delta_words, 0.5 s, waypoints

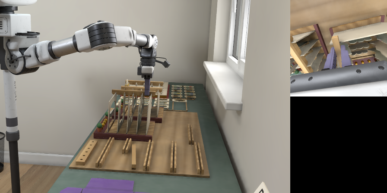R 21 351 1680, 0 100 0, -8 0 -100, 13. Base. Camera 526, 1 22 98, 100 -3 0

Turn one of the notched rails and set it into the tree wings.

R down 3 open 19 B500500500
